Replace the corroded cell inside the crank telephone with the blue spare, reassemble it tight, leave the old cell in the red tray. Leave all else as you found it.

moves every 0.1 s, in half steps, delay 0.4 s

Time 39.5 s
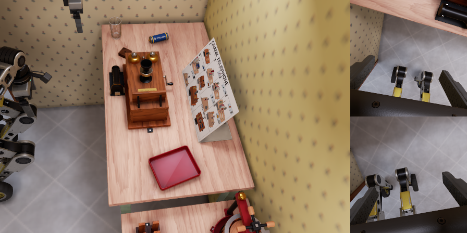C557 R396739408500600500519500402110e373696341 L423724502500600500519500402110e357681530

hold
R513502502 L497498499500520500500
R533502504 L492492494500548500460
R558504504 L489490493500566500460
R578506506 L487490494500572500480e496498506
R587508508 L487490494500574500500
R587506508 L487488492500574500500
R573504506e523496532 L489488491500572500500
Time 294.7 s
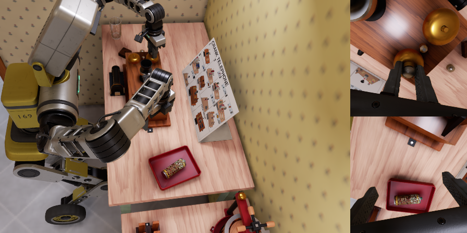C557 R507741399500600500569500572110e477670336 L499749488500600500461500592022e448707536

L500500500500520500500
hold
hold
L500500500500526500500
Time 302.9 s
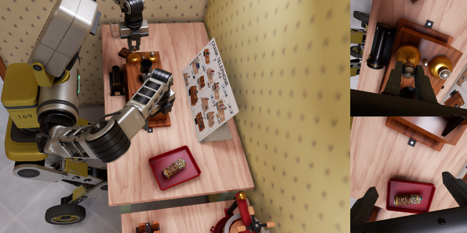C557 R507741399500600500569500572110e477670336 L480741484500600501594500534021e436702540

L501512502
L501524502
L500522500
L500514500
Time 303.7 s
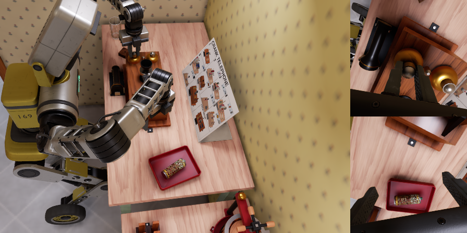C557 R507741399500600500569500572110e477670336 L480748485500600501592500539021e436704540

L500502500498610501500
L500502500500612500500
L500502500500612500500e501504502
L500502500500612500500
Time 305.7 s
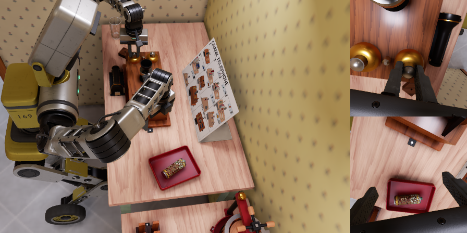C557 R507741399500600500569500572110e477670336 L480748484500600499401500513021e438710541

L501500502500612500500
L501500502499612498500
L503500501499612498500e500504500
L503500501500612500500
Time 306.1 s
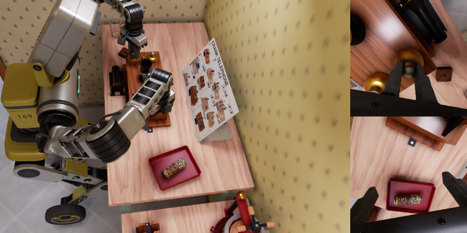C557 R507741399500600500569500572110e477670336 L480748484500600500443500582021e439712541

L502500499500610500500
L502500499500604500500
L502500499500578500500e499500503
L500500500500544500514
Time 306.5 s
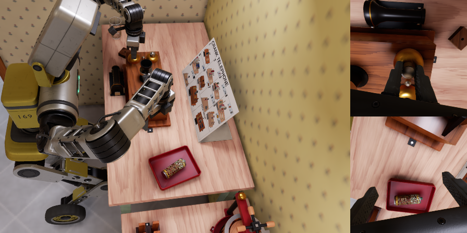C557 R507741399500600500569500572110e477670336 L480748485500600500523500597021e440713541

L500500500500520500500
L500500500500506500500
hold
L500500500500492500500
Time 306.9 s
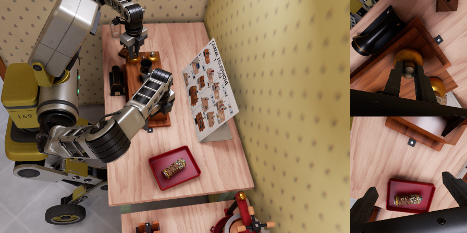C557 R507741399500600500569500572110e477670336 L480748485500600500572500570035e440714541

L500500500500454500500
L500500500500412500500
L500500500500392500500
L500500500500388500500
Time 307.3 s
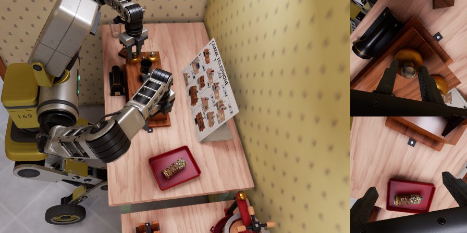C557 R507741399500600500569500572110e477670336 L480748485500600500572500569035e440714541

L500500500500388500500e496488499
L500500500500388500500
L500500500500388500500
L500500500500390500500
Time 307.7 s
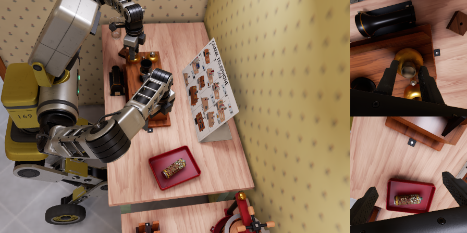C557 R507741399500600500569500572110e477670336 L480748485500600500508500600035e440714541

L500500500500390500500e494492502
L500500500500388500500
L500500500500388500500
L500500500500388500500
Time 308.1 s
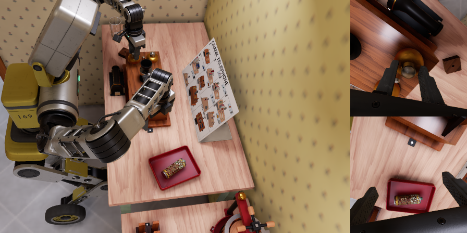C557 R507741399500600500569500572110e477670336 L480748485500600500432500573035e439712541

L500500500500390500500e496488499
L500500500500390500500
L500500500500388500500
L500500500500388500500
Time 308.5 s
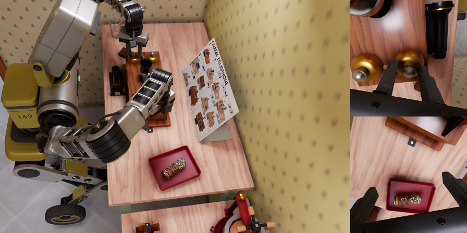C557 R507741399500600500569500572110e477670336 L480748485500600500400500498035e438711541

L500500500500388500500
L500500500500390500500e496488499
L500500500500390500500
L500500500500388500500
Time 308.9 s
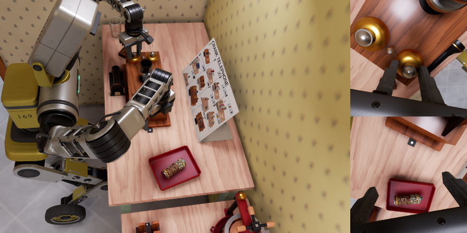C557 R507741399500600500569500572110e477670336 L480748485500600500434500425035e437709541

L500500500500388500500
L500500500500388500500e494492502
L500500500500388500500
L500500500499388498500
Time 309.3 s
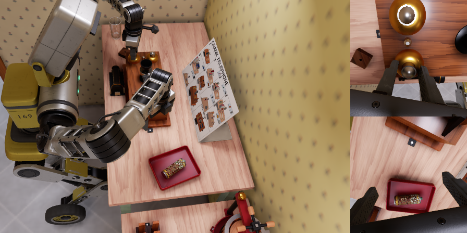C557 R507741399500600500569500572110e477670336 L480748485500600500511500401035e437707541

L500500500499390498500
L500500500500390500500e494488500
L500500500498388501500
L500500500500394500500
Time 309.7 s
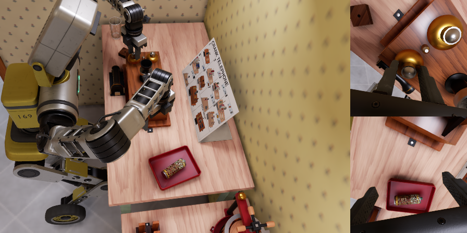C557 R507741399500600500569500572110e477670336 L480748485500600500581500442035e436706541

L500500500500424500500
L500500500500456500465
L500500500500480500500
L500500500500492500500
